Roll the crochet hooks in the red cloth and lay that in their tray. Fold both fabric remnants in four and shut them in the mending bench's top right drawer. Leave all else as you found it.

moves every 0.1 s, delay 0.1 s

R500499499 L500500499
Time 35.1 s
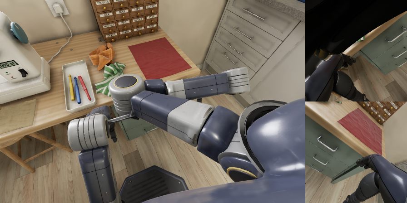C556 R542620340500600500462500592096t515488623i521606624m504606625r487607622l472604602e482571304 L458617303500600500538500408096t515512623i521394624m504394625r487393622l472396602e476624229 E478555

E510498
E535492
E568484
E600476
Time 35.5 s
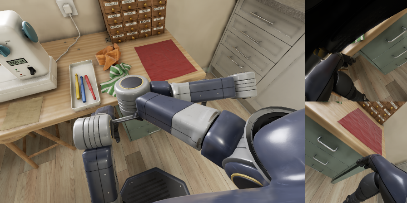C555 R547621338500600500466500594096t515488623i521606624m504606625r487607622l472604602e486572305 L462619305500600500534500406096t515512623i521394624m504394625r487393622l472396602e476625230 E482554

E619472
E622472
E606475
E575482
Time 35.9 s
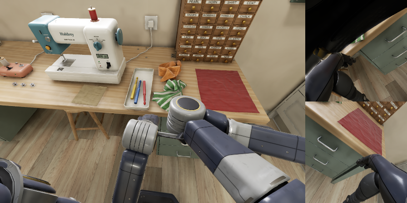C548 R590624304500600500512500599096t515488623i521606624m504606625r487607622l472604602e521575302 L499621313500600500488500401096t515512623i521394624m504394625r487393622l472396602e478627240 E511548

hold
hold
hold
hold
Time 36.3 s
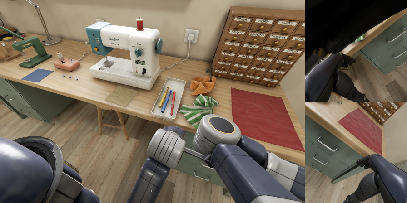C545 R609625275500600500537500593096t515488623i521606624m504606625r487607622l472604602e541576291 L523622306500600500463500407096t515512623i521394624m504394625r487393622l472396602e484629241 E522545

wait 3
L499498499
R499494499e500495500 L499494499e501494500
R499488499e500488500 L500488500e500488500
R500483500e500483500 L500483500e499483501
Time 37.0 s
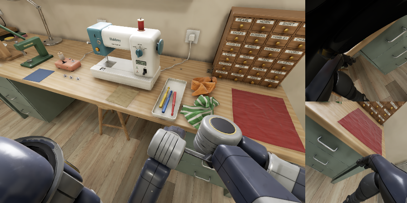C545 R609625274500600500537500593096t515488623i521606624m504606625r487607622l472604602e541575291 L523621306500600500463500407096t515512623i521394624m504394625r487393622l472396602e484628241 E522545

R500479500e500480500 L499479499e501480500
R500474499e500478500 L499475499e506477499
R499474499e500478500 L499475499e506477500
R499478499e500479500 L500478499e502479500
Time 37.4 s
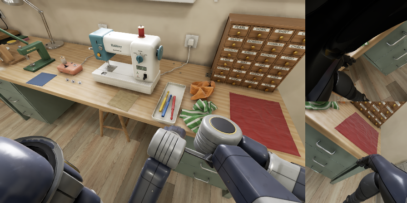C545 R608625277500600500537500593096t515488623i521606624m504606625r487607622l472604602e540576293 L522621309500600500463500407096t515512623i521394624m504394625r487393622l472396602e485628243 E522545

R499480500e499480500 L500479500e500480500
R499479500e500480500 L499479500e500479500
R499478499e500479500 L499479499e500479500
R499478499e500479500 L499479499e500479500
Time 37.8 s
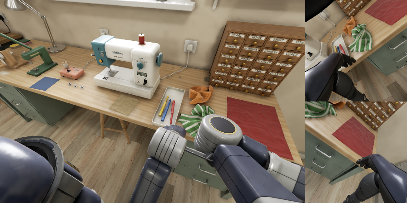C545 R607624278500600500537500593096t515488623i521606624m504606625r487607622l472604602e540575294 L522620310500600500463500407096t515512623i521394624m504394625r487393622l472396602e485628244 E522545

R500478499e500479500 L500478499e501479500
R500478500e500479500 L500478499e501479500
R499479500e499479500 L499479499e500479500
R499480500e499479500 L499480500e499480500
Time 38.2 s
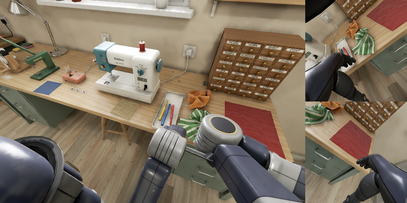C545 R606623278500600500537500593096t515488623i521606624m504606625r487607622l472604602e538576295 L520620310500600500463500407096t515512623i521394624m504394625r487393622l472396602e484628244 E522545

R499480499e500480500 L499480500e498480500
R499478499e500479500 L499479499e500479500
R499479499e500479500 L499479499e500480500
R500479499e500480500 L500479499e500480500
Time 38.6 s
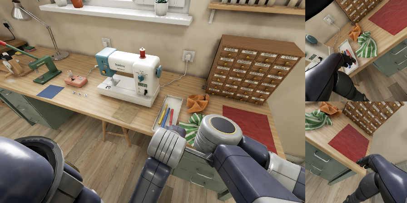C544 R608621277500600500537500593096t515488623i521606624m504606625r487607622l472604602e540573293 L522618309500600500463500407096t515512623i521394624m504394625r487393622l472396602e485625243 E522545

R500480499e500480500 L499480499e498480500
R499484499e499480499 L499484499e494482501
R499489499e499485499 L499489499e493487501
Le497493500
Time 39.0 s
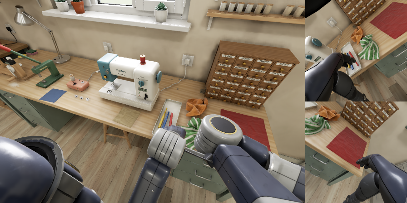C545 R608625277500600500538500593096t515488623i521606624m504606625r487607622l472604602e540576293 L522622309500600500462500407096t515512623i521394624m504394625r487393622l472396602e483629244 E522545

L499498500
R499499500
hold
hold
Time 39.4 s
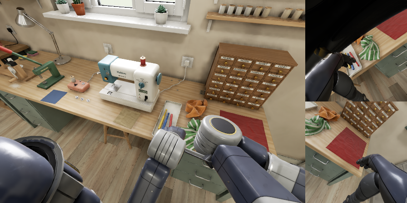C546 R608629273500600500537500593096t515488623i521606624m504606625r487607622l472604602e540580290 L522626306500600500462500407096t515512623i521394624m504394625r487393622l472396602e483632240 E522545

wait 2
L499499500
L499499502
L499498503500500499500e501501505
L498497505501499499500e501501507
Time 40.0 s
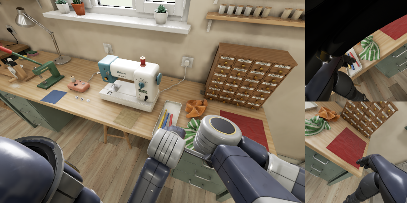C546 R608629273500600500538500593096t515488623i521606624m504606625r487607622l472604602e539580290 L522626306500600500462500407096t515512623i521394624m504394625r487393622l472396602e483632240 E522545

L498496506501499498500e502501507
L498496507e503500508
L496496509501499498500e503500509
L496495510e503501510
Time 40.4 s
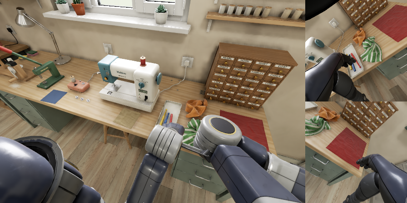C546 R607629273500600500538500593096t515488623i521606624m504606625r487607622l472604602e540579290 L521624309502600501463501407096t515512623i521394624m504394625r487393622l472396602e484632243 E522545

L495494512501499498500e503500512
L494494513501499498500e502500513
L493494514502498498500e502501514
L493493515502498498500e501502515
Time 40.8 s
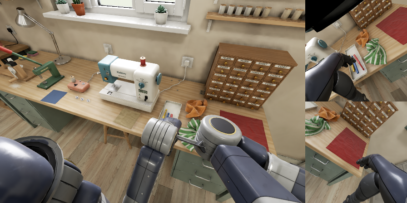C546 R607629273500600500538500593096t515488623i521606624m504606625r487607622l472604602e539580290 L520622315504600502465503406096t515512623i521394624m504394625r487393622l472396602e485633248 E522545

L491493515502499498500e500501516
L490493516502499498500e499501517
L488493517503499498500e498502518
L487493517503498499500e497502518
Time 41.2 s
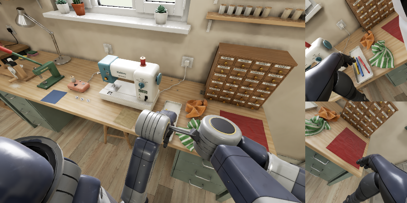C546 R607629273500600500538500593096t515488623i521606624m504606625r487607622l472604602e539580290 L516620322507600505467507406096t515512623i521394624m504394625r487393622l472396602e485633255 E522545

L485493517503498499500e495501519
L484493517e493501519
L482494517503499499500e492501519
L481494517503498500500e490502518
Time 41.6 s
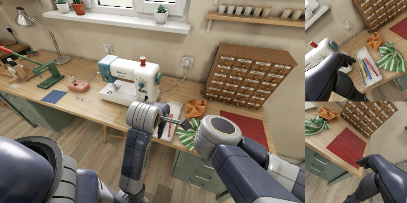C546 R607629273500600500538500593096t515488623i521606624m504606625r487607622l472604602e540579290 L510617330508599509469511405096t515512623i521394624m504394625r487393622l472396602e483634263 E522545

L479494516503498500500e489501518
L478495515502499500500e487501517
L477496513502499501500e485501516
L476496512502498502500e484501515
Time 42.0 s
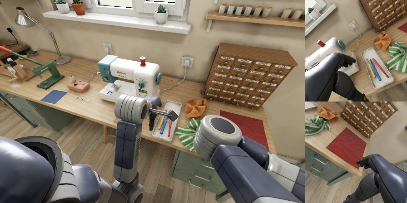C546 R607629273500600500538500593096t515488623i521606624m504606625r487607622l472604602e540580290 L502614337508599513471514405096t515512623i521394624m504394625r487393622l472396602e478634271 E522545

L475497512e483501514
L474499510501499501500e482502512
L473499508501499502500e481502510
L473500507501499503500e480501508
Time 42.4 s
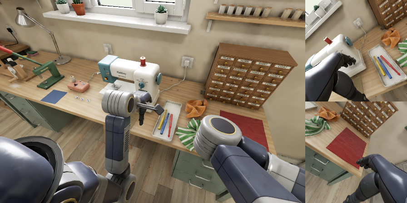C546 R608629273500600500538500593096t515488623i521606624m504606625r487607622l472604602e540580290 L491614343506599515473516405096t515512623i521394624m504394625r487393622l472396602e471635277 E522545

L472500505501498502500e479501506
L472502503500498502500e479501505
L473502502499499502500e479501503
L473503501499499502500e480500501
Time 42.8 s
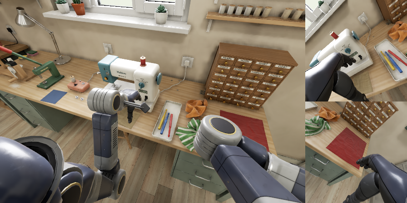C546 R607629273500600500537500593096t515488623i521606624m504606625r487607622l472604602e540580290 L479614346502599516474516405096t515512623i521394624m504394625r487393622l472396602e462635280 E522545

L473504499499499502500e480501499
L474504497499499502500e481501498
L476504495498499502500e482500496
L477504494498499501500e482500495
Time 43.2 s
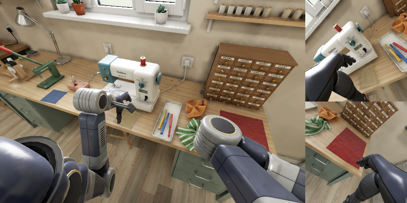C546 R608629273500600500537500593096t515488623i521606624m504606625r487607622l472604602e540580290 L467616346499599514475513404096t515512623i521394624m504394625r487393622l472396602e453636279 E522545

L477505493498499501500e483500494
L478505493498499501500e485500493
L480505492497499501500e486500492
L482505491e487500492
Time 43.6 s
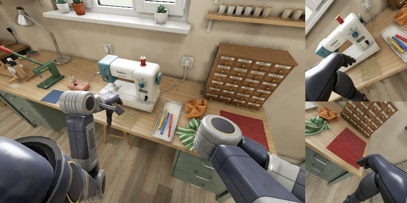C546 R608629273500600500538500593096t515488623i521606624m504606625r487607622l472604602e540579290 L457618343497599510476509403096t515512623i521394624m504394625r487393622l472396602e446636276 E522545

L483505490498499500500e489500491
L484505490497499500500e490500491
L486504490497500500500e491499491
L487504490498500499500e492500491
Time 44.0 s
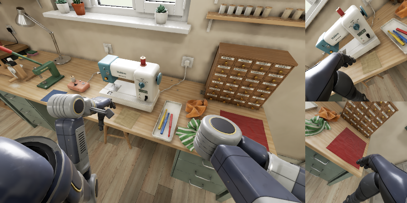C546 R608629273500600500538500593096t515488623i521606624m504606625r487607622l472604602e540579290 L450621339497600506477506403096t515512623i521394624m504394625r487393622l472396602e441636272 E522545

L488504491498499499500e493500491
L490504491498499499500e494500492
L491503491e495500492
L492503492499500499500e495500493
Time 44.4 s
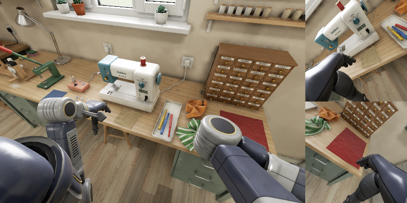C545 R607626277500600500538500592096t515488623i521606624m504606625r487607622l472604602e539577294 L445620341498600503477503403096t515512623i521394624m504394625r487393622l472396602e437633273 E522545

L493502493498500499500e496499494
L494502493e497499495
L495501494499499500500e498500495
L497501495e498500497
